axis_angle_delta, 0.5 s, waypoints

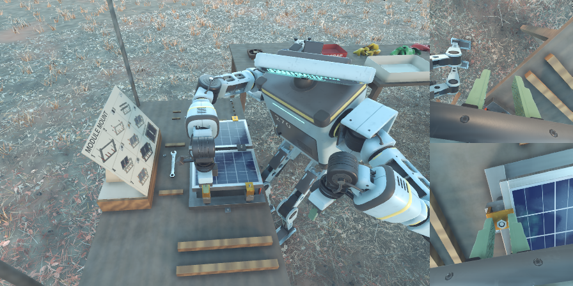R 578 12 928, 0 0 -100, -49 -87 0, 21. L 365 331 989, 1 0 -100, 100 1 1, 34. Base. Camera 840 460 1643, -41 -60 -69, -82 57 0

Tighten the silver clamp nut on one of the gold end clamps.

right position: 0.0 0.0 0.0; rotation: 0.00 0.00 1.00 64.2
left position: 0.0 0.0 0.0; rotation: 0.74 -0.09 0.67 0.2
